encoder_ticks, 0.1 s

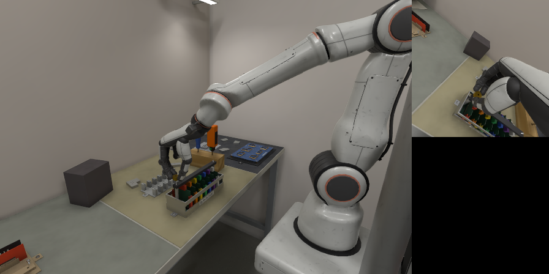R joints -25 -15 135 -28 27 23, 489 187 152, 5 1 -100, 98 21 5, 14, tips 22 47 176, 34 82 178, 9 83 178, -14 60 80, -31 60 72. Torso joints 432. Base. Camera -31 611 494, 64 -71 -30, -74 -67 -1
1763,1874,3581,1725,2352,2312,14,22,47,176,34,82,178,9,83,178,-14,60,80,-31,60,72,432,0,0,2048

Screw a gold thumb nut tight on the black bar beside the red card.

1765,1883,3586,1720,2337,2324,0,24,67,170,32,72,175,9,73,174,-14,61,79,-31,60,72,432,0,0,2048
